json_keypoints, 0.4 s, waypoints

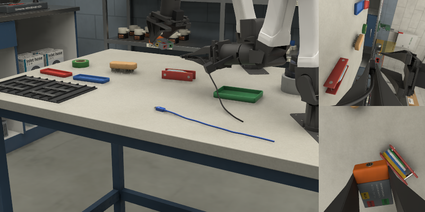R 404 -161 133, 10 -16 -98, -83 -56 1, 44. L 323 1 108, 77 -62 -12, 7 -11 99, 8. Camera 470 1230 365, -5 -95 -31, -100 5 -1
{"right": {"points": [391.5, -141.6, 251.2, 430.2, -143.0, 133.1, 377.0, -179.3, 133.7]}, "left": {"points": [230.2, 76.1, 122.2, 323.8, -0.3, 121.4, 321.9, 2.7, 93.7]}}

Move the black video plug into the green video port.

{"right": {"points": [388.9, -139.0, 249.6, 424.2, -139.9, 131.1, 375.4, -173.9, 131.7]}, "left": {"points": [228.1, 74.2, 122.2, 321.4, -1.8, 117.5, 320.0, 0.4, 97.7]}}
